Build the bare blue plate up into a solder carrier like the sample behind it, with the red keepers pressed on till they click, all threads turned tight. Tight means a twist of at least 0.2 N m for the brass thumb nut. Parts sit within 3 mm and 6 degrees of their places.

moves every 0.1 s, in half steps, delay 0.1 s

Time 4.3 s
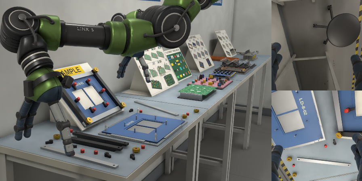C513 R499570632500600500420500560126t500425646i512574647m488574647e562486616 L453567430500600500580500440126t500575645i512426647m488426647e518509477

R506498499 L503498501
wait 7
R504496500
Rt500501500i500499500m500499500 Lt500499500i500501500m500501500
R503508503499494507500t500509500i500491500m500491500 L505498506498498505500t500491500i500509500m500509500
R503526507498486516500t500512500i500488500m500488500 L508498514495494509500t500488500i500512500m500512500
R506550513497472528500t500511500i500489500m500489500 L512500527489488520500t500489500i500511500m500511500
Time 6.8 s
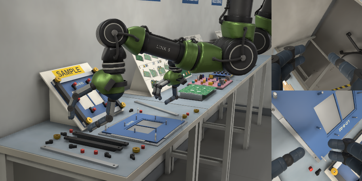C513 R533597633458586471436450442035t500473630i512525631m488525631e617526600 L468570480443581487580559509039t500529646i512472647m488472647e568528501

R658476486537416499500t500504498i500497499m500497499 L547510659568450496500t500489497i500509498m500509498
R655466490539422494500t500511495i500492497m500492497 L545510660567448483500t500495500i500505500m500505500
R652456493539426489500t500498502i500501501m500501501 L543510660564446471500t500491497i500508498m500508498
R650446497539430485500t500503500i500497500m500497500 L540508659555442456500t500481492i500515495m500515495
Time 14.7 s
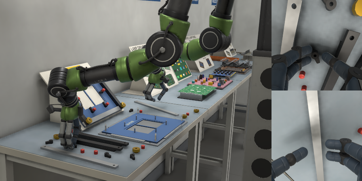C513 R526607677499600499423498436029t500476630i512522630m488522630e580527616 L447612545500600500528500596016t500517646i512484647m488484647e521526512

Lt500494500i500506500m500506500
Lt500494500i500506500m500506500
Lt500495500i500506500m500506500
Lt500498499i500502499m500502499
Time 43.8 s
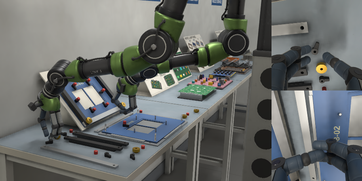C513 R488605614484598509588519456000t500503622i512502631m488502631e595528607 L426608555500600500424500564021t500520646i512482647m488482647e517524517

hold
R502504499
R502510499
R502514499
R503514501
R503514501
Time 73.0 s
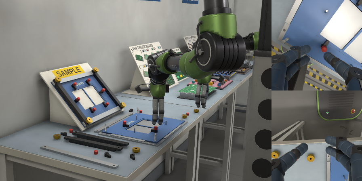C513 R573595626500600500459500409032t500475645i512524646m488524646e647511602 L521599578500600500494500600034t500527648i512475649m488475650e553524483

Lt500533495i500466495m500465495
Lt500518495
hold
Lt500503499i500498499
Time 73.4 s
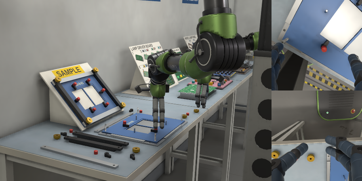C513 R573595626500600500459500409032t500475645i512524646m488524646e647511602 L521599578500600500494500600126t500572646i512428648m488428648e553524483

Lt500496500i500504499m500503499
L492500493500502500500t500488500i500512499m500511499
L482502484501504502500t500488500
L468504473501508502500t500489500i500511500m500511500
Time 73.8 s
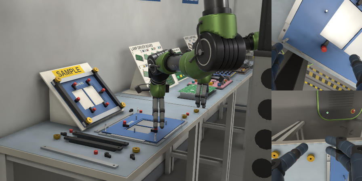C513 R573595626500600500459500409032t500475645i512524646m488524646e647511602 L521599578500600500495500600121t500570646i512432647m488432647e554524483

L455504463500510500500t500489500i500512500m500512500
L445506455500514500500t500489500i500512500m500512500
L438508449500514500500t500489500i500512500m500511500
L433508444498516501500t500489498i500512496m500512497
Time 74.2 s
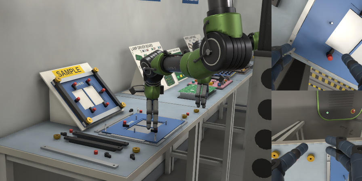C513 R573595626500600500459500409032t500475645i512524646m488524646e647511602 L515600573500600500500500600091t500555646i512447647m488446647e558524484

L431508443498516501500t500489494i500512492m500512493
L427510440498516501500t500488489i500513486m500513488
L425510439498518501500t500487486i500512488m500512487
L421510437498518501500t500488489i500511492m500511491
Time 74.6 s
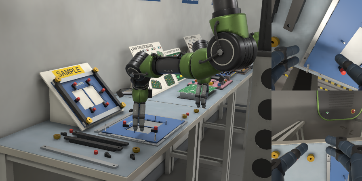C513 R573595626500600500459500409032t500475645i512524646m488524646e647511602 L504601564500600500509500600061t500541640i512463639m488462640e563524490

L418510434498518501500t500489494i500510497m500510495
L413512427498520501500t500500499i500499499m500499499
L407512423498522501500t500497499i500502499m500503499
L400512418498524501500t500496500i500503500m500504500
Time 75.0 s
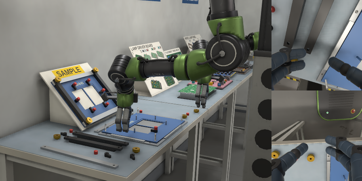C513 R573595626500600500459500409032t500475645i512524646m488524646e647511602 L490603553500600500519500598037t500528630i512474631m488473631e562526499

L396512415498524501500t500497498i500503499m500502499
L394512414498526501500t500497499i500503499m500502499
L394510414498526501500i500501500m500501500
L401510420498526501500t500498500i500501500m500502500
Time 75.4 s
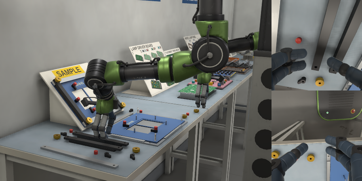C513 R573595626500600500459500409032t500475645i512524646m488524646e647511602 L474605540499600500532500595033t500526629i512476630m488475630e551528507

L412508425496524500500t500499501
L429506440496520500500t500499500i500501500
L447502454498516501500t500501500i500500501m500500501
L468500473498510501500t500498499i500502500m500501500
